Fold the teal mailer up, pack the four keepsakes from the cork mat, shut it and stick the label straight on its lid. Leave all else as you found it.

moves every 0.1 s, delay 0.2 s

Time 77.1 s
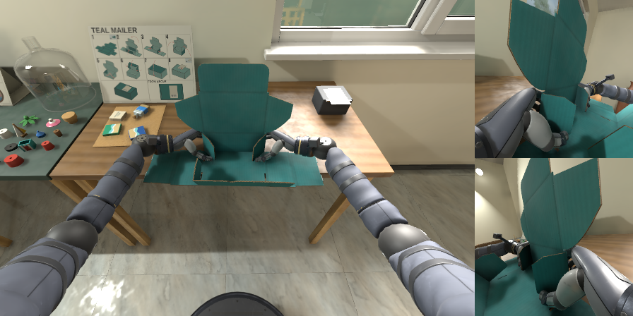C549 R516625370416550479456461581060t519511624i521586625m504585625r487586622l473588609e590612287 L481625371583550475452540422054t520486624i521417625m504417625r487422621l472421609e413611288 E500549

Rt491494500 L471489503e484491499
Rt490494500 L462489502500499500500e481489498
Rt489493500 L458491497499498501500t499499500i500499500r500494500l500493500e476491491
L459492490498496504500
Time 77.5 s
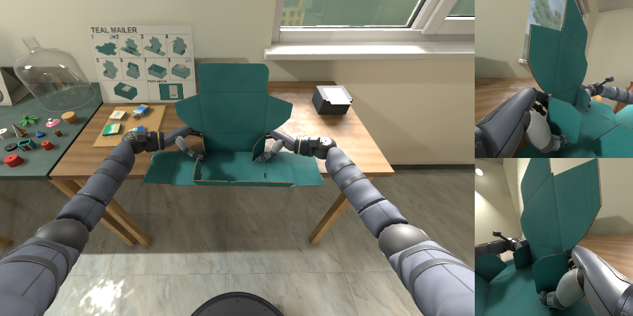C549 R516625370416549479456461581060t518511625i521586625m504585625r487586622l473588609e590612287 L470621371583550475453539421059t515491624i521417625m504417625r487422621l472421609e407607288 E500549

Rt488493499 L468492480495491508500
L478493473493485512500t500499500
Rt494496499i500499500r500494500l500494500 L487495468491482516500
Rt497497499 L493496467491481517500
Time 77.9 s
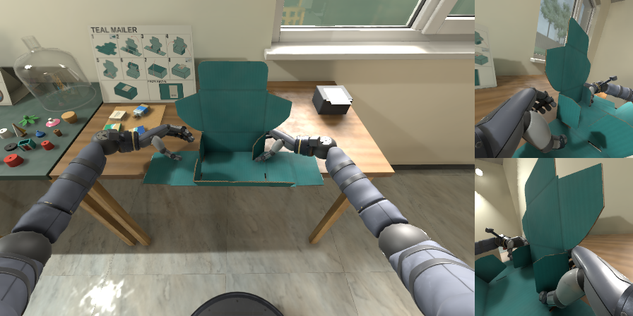C549 R516624370416549479456461581060t518510625i521586625m504585625r487586622l473588609e590612287 L456618363580558483460529413059t515490624i521416625m504417625r487417621l472414609e391604275 E500549

Ri500498500 L498497468491481516500
Rt497498499i500497500m500498500r500497500l500498499 L501498469491482515500e473466479
Rt496498500r500497500l500498500 L503498467492484513500e484480482
L503499465493484511500t500497500i500502500m500502500r500503500l500503500e490489482
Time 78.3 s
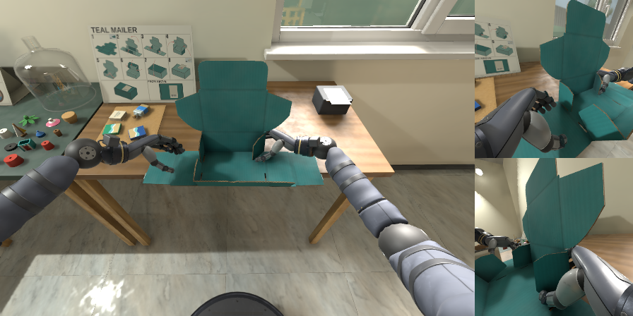C549 R516625370416550479456461581059t519511624i521585625m504585625r487580622l473581609e590612287 L454617350566575495482509402058t515490624i521416625m504417625r487417621l472414609e374588261 E500549

L499501465496484505500t500495500i500505500m500505500r500505500l500505500
L495504468499485498500r500504500
L493508474502484492500t500498500i500501500m500501500
L493510482504483488500t500499500i500502500m500501500e494492469
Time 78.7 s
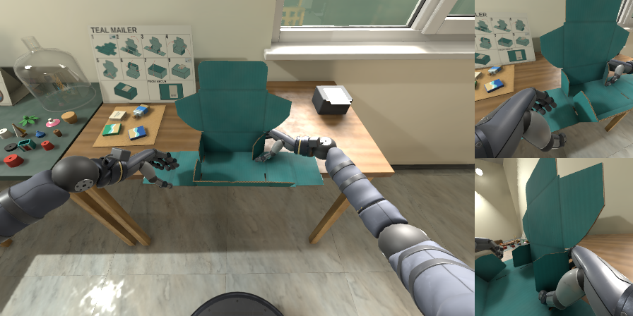C549 R516625370416550479456461581058t520511625i521584625m504583625r487577622l473580610e590612287 L453618335560580505505502400050t515486624i521420625m504421625r487421621l472419609e369582250 E500549

L495513486504482486500i500501500
L496516489504481485500
L496519490505479485500
L495522490506477485500
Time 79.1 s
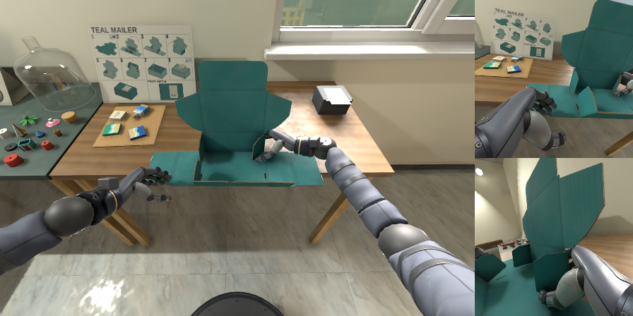C549 R516625370416550479456461581058t520511625i521584625m504583625r487577622l473580610e590612286 L451623329570566527532505405049t515485624i521421625m504422625r487421621l472419609e370587235 E500549

L495524491505478485500
L496526496504482488500
L498525500503488492500
L499517500502493495500
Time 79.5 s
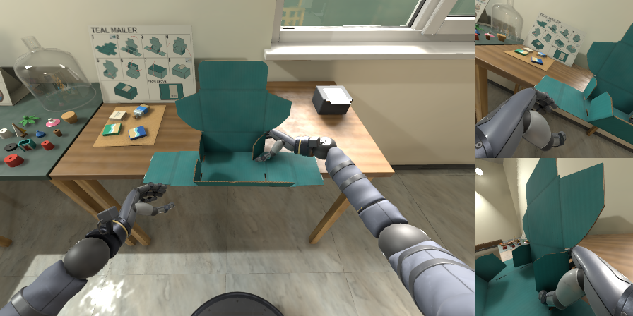C549 R516625370416550479456461581058t520511625i521584625m504583625r487577622l473580610e590612287 L449633327569546555562501421048t515485624i521421625m504422625r487421621l472419609e392611211 E500549

L500509500
hold
hold
hold
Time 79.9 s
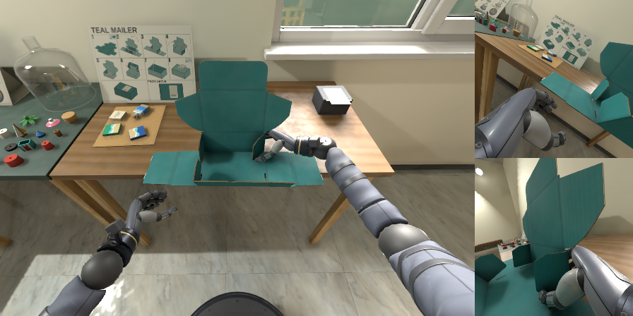C549 R516625370416550479456461581058t520511625i521584625m504583625r487577622l473580610e590612286 L449636327568544558565500424048t515485624i521421625m504422625r487421621l472419609e401616206 E500549

hold
hold
L499499500500499500500
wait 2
L500498511
L500494520t500501500i500498500m500498500r500498500l500498500
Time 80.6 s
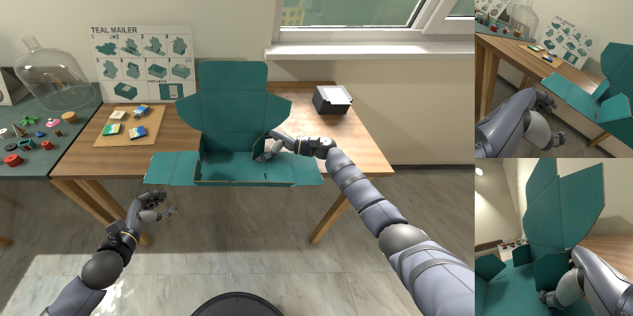C549 R516625370416550479456461581058t520511625i521584625m504583625r487577622l473580610e590612287 L449636327568544559566500424048t515485624i521421625m504422625r487421621l472419609e401616206 E500549

L501485519500502500500
L502475512500504500500t500504500i500496500m500496500r500496500l501496500e475490524
L504465506501506499500i500496500e470483523
L507461502502507500500t500504500i500495500m500496500r500497500l500497500e471480521
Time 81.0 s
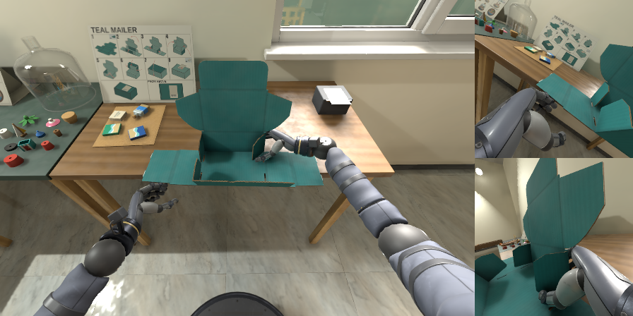C549 R516625370416550479457461581058t520511625i521584625m504583625r487577622l473580610e590612286 L449631333569544558564500423051t515486624i521420625m504420625r487419621l472418609e395615216 E500549

L510464501505509503500t500506500i501492500m500494500r500495500l500495500
L512469502508512507500i501492499r500495500
L513477502511514511500
R499504499 L512484502514514514500i501497500
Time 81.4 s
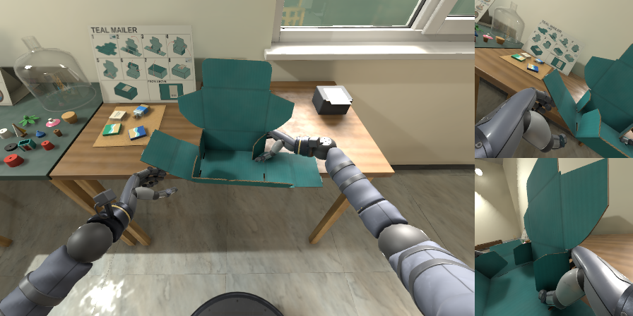C549 R516625370416549479457461581057t520512625i520584625m504583625r487577622l473580610e590612286 L453615334575543550552508415065t515493624i521412625m504413625r487413621l472410609e384607224 E500549

L512488502515513515500
L513489501514512514500t500504500i501496500m500496500r500496500l500497499
L515492500513509511500t500506500i501494500m500494500r500494500l500495498
L516494500512506509500
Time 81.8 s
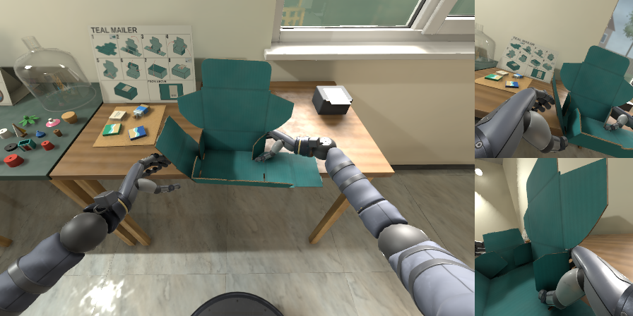C549 R516625370416549479457461581057t521512625i520584625m504583625r487577622l473580610e590612286 L459609335574550545530535412070t515495624i521408625m504412625r487411621l472410609e379602231 E500549

L515496499510504508500
L513497499509503506500i501500500
L509498499506502504500i501501500
L505499500503501502500i501502500
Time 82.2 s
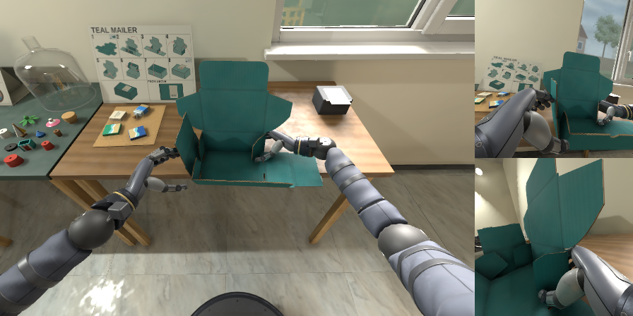C549 R516625370416550479456461581057t521512625i520584625m504583625r487577622l473580610e590612286 L464607334571551548520551416080t515500624i521403625m504407625r487406621l473407608e382606232 E500549

L502500500i500502500
L501501500500501500500i500503500
hold
hold
